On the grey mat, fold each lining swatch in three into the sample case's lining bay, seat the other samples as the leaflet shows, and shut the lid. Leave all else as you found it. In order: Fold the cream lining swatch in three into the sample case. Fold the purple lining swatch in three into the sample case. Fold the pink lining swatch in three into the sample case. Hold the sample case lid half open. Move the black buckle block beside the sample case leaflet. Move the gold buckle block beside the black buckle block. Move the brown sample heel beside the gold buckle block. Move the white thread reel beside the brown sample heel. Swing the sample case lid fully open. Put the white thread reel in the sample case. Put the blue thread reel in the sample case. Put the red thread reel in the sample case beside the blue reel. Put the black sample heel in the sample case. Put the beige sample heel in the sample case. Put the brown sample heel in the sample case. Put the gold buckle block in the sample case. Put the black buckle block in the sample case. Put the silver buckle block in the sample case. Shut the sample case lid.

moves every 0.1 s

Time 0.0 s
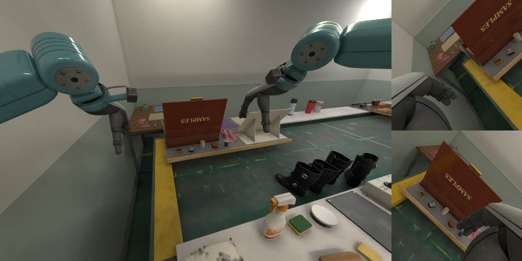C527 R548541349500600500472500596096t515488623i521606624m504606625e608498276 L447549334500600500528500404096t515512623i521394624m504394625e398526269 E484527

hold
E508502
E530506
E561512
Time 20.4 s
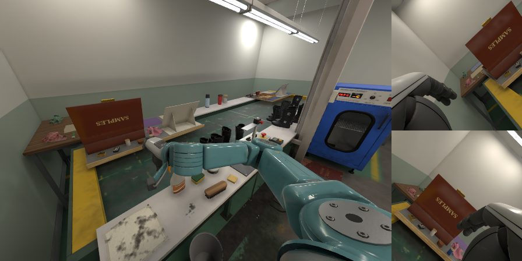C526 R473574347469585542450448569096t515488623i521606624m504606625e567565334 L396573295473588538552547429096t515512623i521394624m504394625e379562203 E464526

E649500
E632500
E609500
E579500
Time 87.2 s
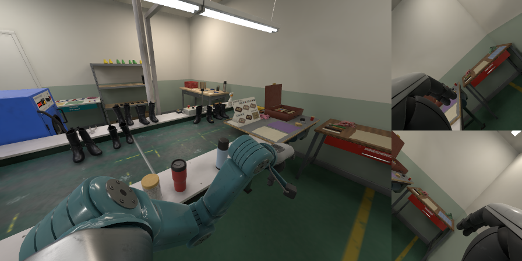C526 R621573255542585531569448550096t515488623i521606624m504606625e577609195 L569573332538588527428547448096t515512623i521394624m504394625e501606309 E554526

B571501499
B572501500
B573500500
B574500500
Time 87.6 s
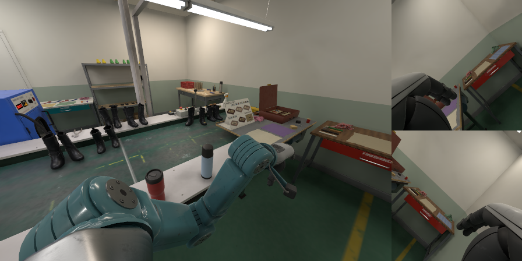C526 R621573255543585531569448550096t515488623i521606624m504606625e577609194 L569573332538588527428547448096t515512623i521394624m504394625e501606309 E554526

B574500500
B574500500
B574500500
B573500500
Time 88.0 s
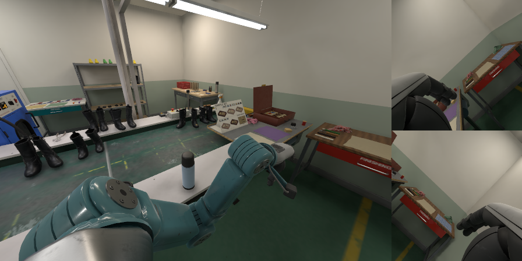C526 R621573255542585531569448550096t515488623i521606624m504606625e577609194 L569573332538589527428547448096t515512623i521394624m504394625e501606309 E554526

B573500500
B572500500
B571500500
B570500500
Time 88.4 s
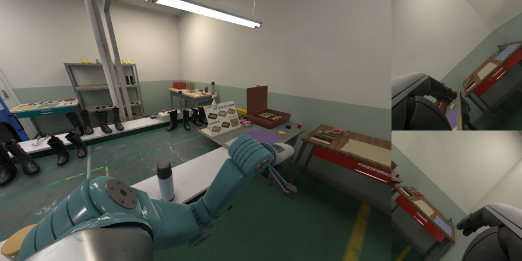C526 R621574255542585531569448550096t515488623i521606624m504606625e577609194 L569573332538589527428546448096t515512623i521394624m504394625e501606309 E554526

B568500500
B567501500
B565501500
B563500500
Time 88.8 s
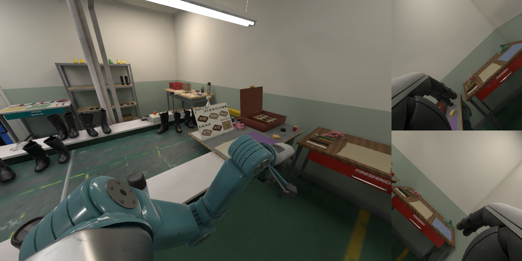C526 R621573255542585531569448550096t515488623i521606624m504606625e577609194 L569573332538589527428546448096t515512623i521394624m504394625e501606309 E554526

B561500500
B559500499
B556500499
B554500500
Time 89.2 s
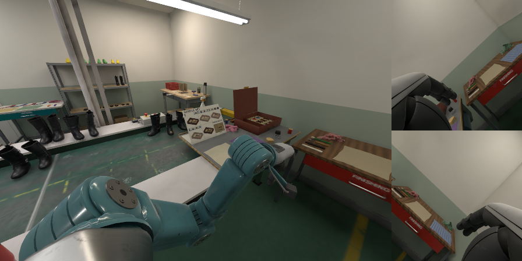C526 R621574255542585531569448550096t515488623i521606624m504606625e577609194 L569573332538589527428546448096t515512623i521394624m504394625e501606309 E554526

B551500500
B548500500
B545500500
B541500500
